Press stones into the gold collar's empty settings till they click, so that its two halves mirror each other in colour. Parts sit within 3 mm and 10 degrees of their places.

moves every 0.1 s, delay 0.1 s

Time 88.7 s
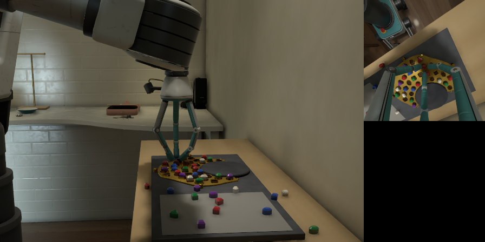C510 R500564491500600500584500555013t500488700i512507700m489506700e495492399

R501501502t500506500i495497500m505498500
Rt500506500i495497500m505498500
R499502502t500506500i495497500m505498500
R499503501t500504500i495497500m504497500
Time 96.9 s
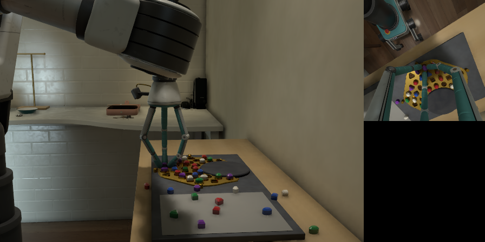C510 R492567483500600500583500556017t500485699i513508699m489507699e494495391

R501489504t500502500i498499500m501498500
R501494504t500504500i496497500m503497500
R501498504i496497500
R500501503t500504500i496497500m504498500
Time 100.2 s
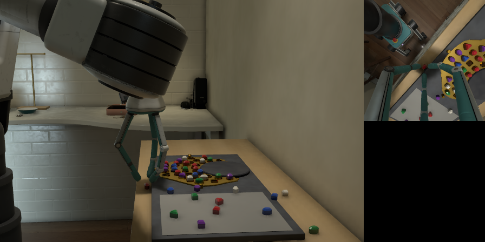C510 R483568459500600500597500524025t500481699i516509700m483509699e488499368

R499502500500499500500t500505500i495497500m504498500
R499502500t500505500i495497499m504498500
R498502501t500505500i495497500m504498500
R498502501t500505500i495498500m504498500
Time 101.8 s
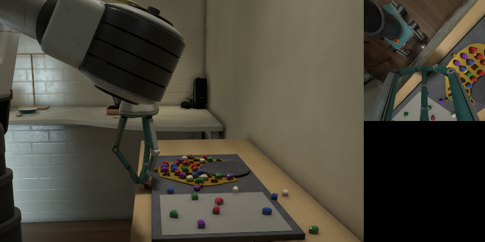C510 R479569458500600500597500525006t500490700i507504699m491505699e488500368

R499495501
hold
hold
hold
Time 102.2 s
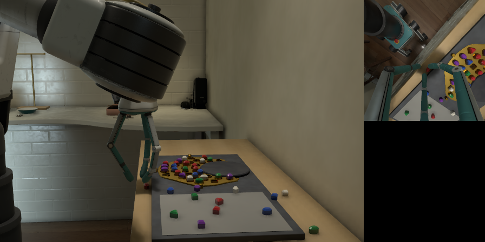C510 R479568458500600500597500525025t500481699i516509699m484509699e488500368

R503497501500508500500
R506496500500516500500
R509498500500522500500
R509501499500523500500e497504496
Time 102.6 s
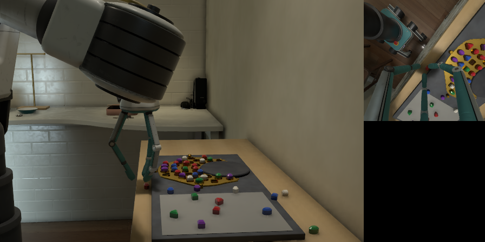C510 R481567458500600500599500511025t500481699i516509699m484509699e488500367

R506502500500516500500
hold
R500500501
hold
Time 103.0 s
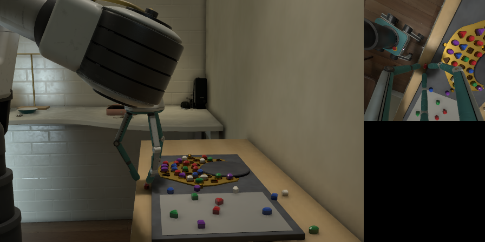C510 R482568458499600500600501497025t500481699i516509699m484509699e487501367

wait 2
R499500501500494500500t500503500i498499500m502499500
R499501502500488500500t500505500i496498500m504498500
R499502502500484500500t500505500i496498500m504498500
R499502503500482500500t500505500i496498500m504498500
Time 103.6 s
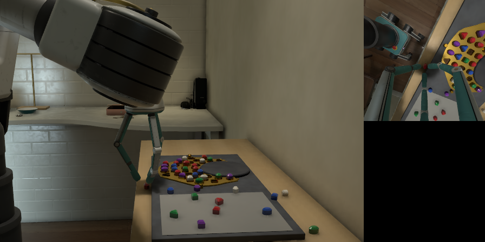C510 R482568458499600500600501503020t500484699i514508699m486508699e487501367

R499502503500482500500t500505500i496498500m504497500
R499502503500482499500t500505500i496498500m504497500
R500502502t500505500i496497500m504497500
R499502501500493500500t500505500i496497500m504498500
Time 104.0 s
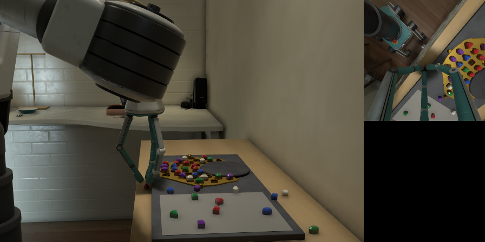C510 R482569458500600500597500523008t500491699i509506699m491505699e488500367

R498502501t500505500i496497500m504498500
R496501501i496498500m504498500
R494500501i497499499m503498499
R493499500t500507497i492495496m508495496
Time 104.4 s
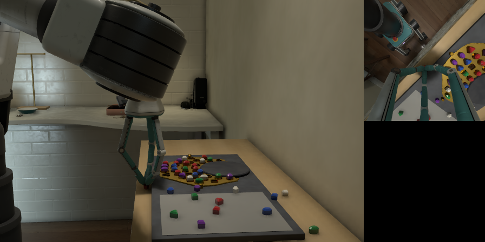C510 R482570458500600500596500529000t500495700i506504700m494504700e488500367

R493499500i492495496m509495496
R494499500m508495496
R495498501t500501498i497498498m503498498
R496496501t500492499i505502499m495502499
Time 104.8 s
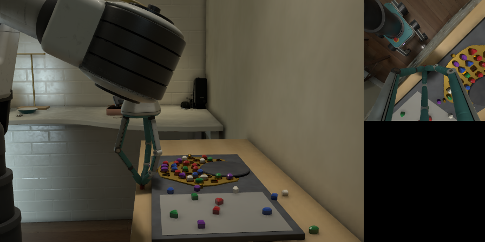C510 R480570458499600500596500529000t500496699i505503699m495503699e488500367

R497494501t500487500i511506500m489506500
R498493501t500488501
hold
R499497501
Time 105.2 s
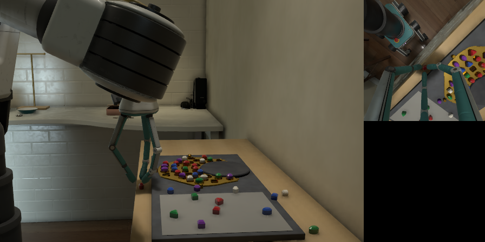C510 R479568458500600500596500529021t500483699i514508699m486508699e488500367

hold
hold
R501501500499507499500t500501500i498499500m502499500
R502504500499513499500t500503499i496498499m504498499
R501507500500518500500t500501500i499499500m501499500
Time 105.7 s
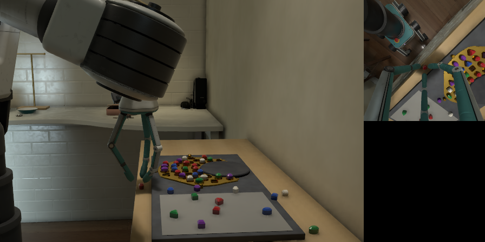C510 R479568458500600500596500528024t500481699i516509699m484509699e488499367

R500508501500518500500t500503499i497498499m503498499
R499508501500513500500t500500501i501500501m499500501
R500507501t500502499i497498499m503498499
R499505501t500500501i500500501m500500501
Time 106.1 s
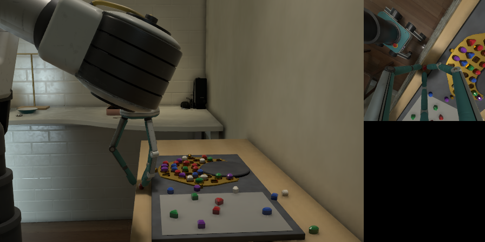C510 R480571458500600500600500507019t500484699i513507699m487507699e486503367

R499503501t500504501i497498501m503498501e500498497
Rt500503501i497499501m503499501
Rt500505500i495498500m505498500
Rt500501500i499499500m501500500
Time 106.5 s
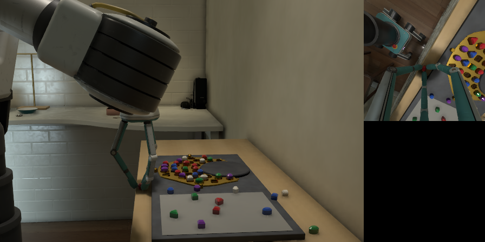C510 R480572458500600500600500507013t500487700i511506700m489506700e486503367

Rt500505499i495497498m505497498
Rt500504498
hold
R499497501m505496498
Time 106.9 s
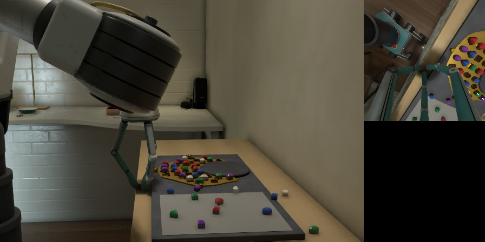C510 R480572458500600500600500507011t500488699i510506700m490506700e486503367

R497494501
R497489501
R497485501
R499485502500496500500
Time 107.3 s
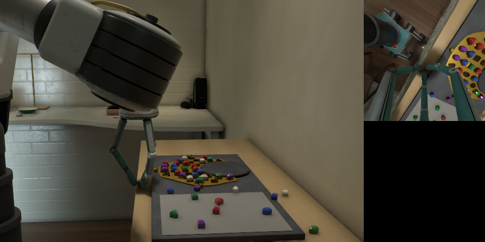C510 R479569458500600500600500507011t500488699i510506700m490506700e487502368

R502487503500488500500
R507490505500481500500
R511492507500477500500
R515492508500476500500
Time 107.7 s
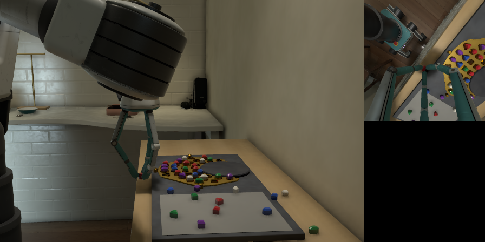C510 R481566459500600500597500524011t500488699i510506700m490506700e489498369

R516492509500476500500
R516493509500476500500
R516495510500476500500
R516497510500476500500
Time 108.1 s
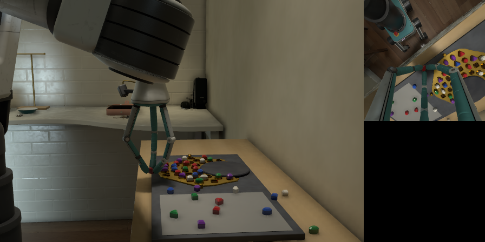C510 R487564462500600500586500550011t500488699i510506700m490506700e491494371

R516498510500476500500
R516498509500476500500
R516498509500476500500
R516497510500476499500
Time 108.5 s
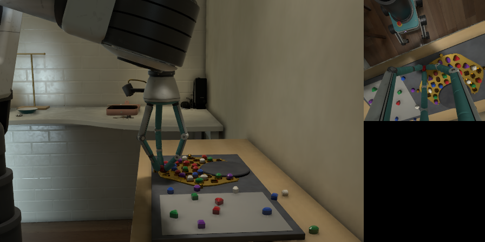C510 R492563465499600500571501570011t500488699i510506700m490506700e492491373

R516498510500476499500
R516498509500476499500
R516499509500476500500
R516499510500476500500
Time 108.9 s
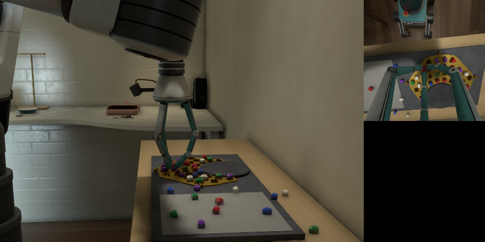C510 R498563468500600500546500589011t500488699i510506700m490506700e494488377

R516499510500476500500
R516500509500476500500
R515500508500476500500e504490508
R512501508500476500500
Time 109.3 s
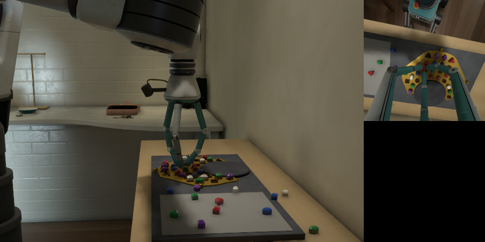C510 R503563470500600500522500597011t500488699i510506700m490506700e495486379

R509503506500476499500
R505504504500480499500
hold
hold
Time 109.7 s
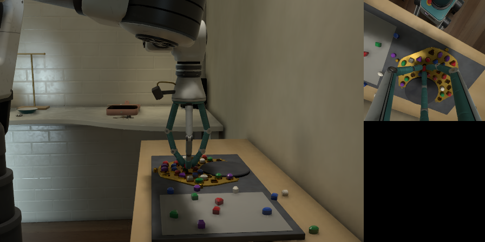C510 R506564472500600500495500600011t500488699i510506700m490506700e496484381

R500499501500499500500i496496498
hold
hold
R499504501t500505498i493496497m506496497
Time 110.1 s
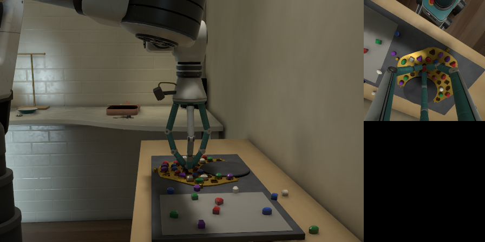C510 R507564472500600500494500600011t500488699i510505700m490506700e496484381

R499508501t500506499i492496497m508495497
R499510501t500506498
R499508501t500505499i494496498m506496498
R499506501t500502499i498499499m502499499
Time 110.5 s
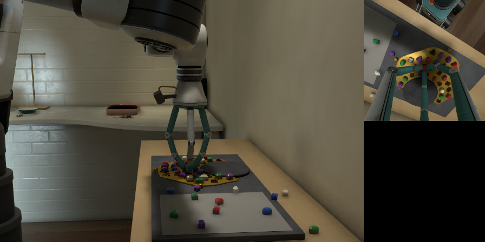C510 R507567472500600500494500600010t500488699i510505699m490505699e496485382

R499504501t500499500i501500500m499500500
R499502501t500498500m499501500
Rt500498500i502501500m499501500
R499499501t500497500i502501500m498501500
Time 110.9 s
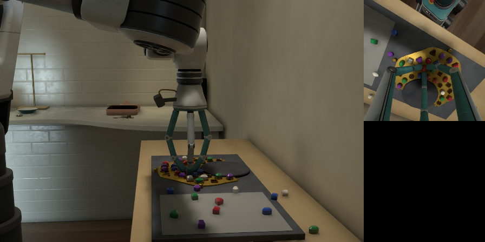C510 R507568472500600500494500600014t500486700i511506700m489506700e496486382

R499496501t500498500i502501500
R499491501i502501500m498501500
R499488501
R499488502i501501500
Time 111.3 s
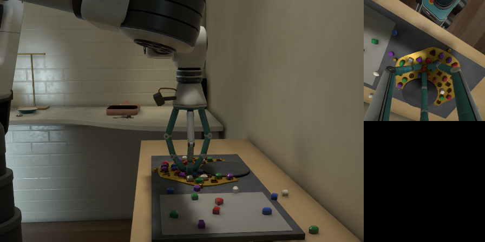C510 R507566472500600500494500600019t500484700i514507700m487508700e496485382

R499490503t500503500i497499500m503498500
R499494504t500505500i495498500m505497500
R499498504t500505500m505497500
R499501503t500505500i496497500m505497500
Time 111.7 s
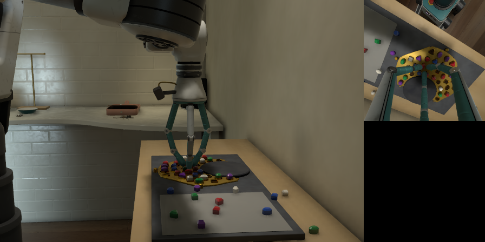C510 R507564473500600500494500600010t500489700i510506700m491505700e496484382

R499502502t500505500i496497500m505497500
R500502501t500505500i496497500m505497500
R499503501t500505500i495498500m504498500
R499506500t500503499i496498499m504498498
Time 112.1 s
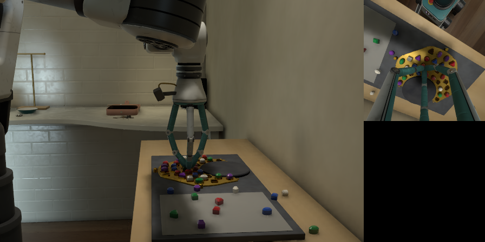C510 R507565473500600500494500600000t500493700i506503700m495503700e496484383

R498510500t500506498i493496497m508495497
R498513499t500507497i491495496m510494496
R498515499t500507498i491494496m510494496
R498515500
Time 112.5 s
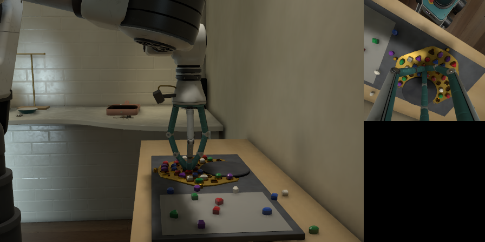C510 R507566473501600500494500600000t500496698i505504700m496504700e496485382

Ri491494496
hold
hold
R498501501
